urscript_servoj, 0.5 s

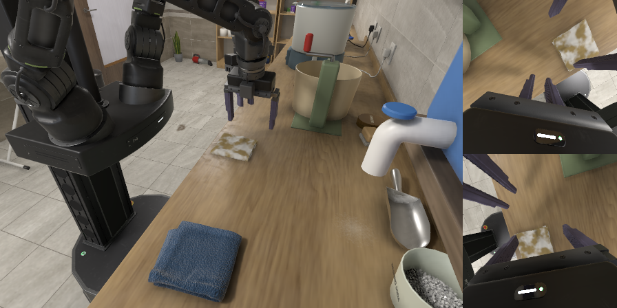R joints -5 36 28 96 -27 58 -44, 496 36 957, 0 21 -98, 100 -4 -1, 110. L joints -37 11 -26 120 -14 48 -26, 449 139 963, 10 -10 -99, -71 -70 0, 26. Torso joints 544. Camera 648 -600 1296, -25 78 -58, 95 32 2
servoj([-0.0847, 0.6364, 0.4809, 1.6692, -0.4760, 1.0152, -0.7645]) # right
rq_move(0) # right
servoj([-0.6396, 0.1892, -0.4620, 2.0898, -0.2430, 0.8411, -0.4619]) # left
rq_move(195) # left
set_torso([0.544])

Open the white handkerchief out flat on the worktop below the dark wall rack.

servoj([-0.0950, 0.6412, 0.4776, 1.6730, -0.4833, 1.0072, -0.7695]) # right
servoj([-0.6390, 0.1894, -0.4619, 2.0891, -0.2419, 0.8418, -0.4632]) # left
